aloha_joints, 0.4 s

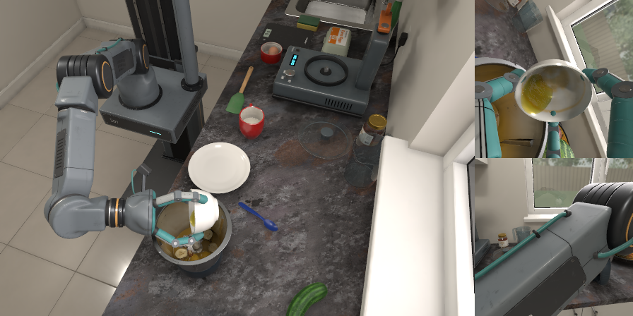R joints -22 53 59 43 107 -88, 544 466 256, -43 88 -22, 72 48 50, 83, tips 0 -51 146, 44 24 146, -42 23 146. Torso joints 539. Camera 828 656 916, -55 -19 -81, -33 94 0
[-0.393, 0.932, 1.033, 0.747, 1.875, -1.535, 0.58, 0.000, -0.051, 0.146, 0.044, 0.024, 0.146, -0.042, 0.023, 0.146, 0.539]

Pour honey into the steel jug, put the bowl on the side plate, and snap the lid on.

[-0.372, 0.979, 1.065, 0.830, 1.987, -1.660, 0.48, 0.000, -0.044, 0.146, 0.030, 0.017, 0.145, -0.028, 0.016, 0.144, 0.540]
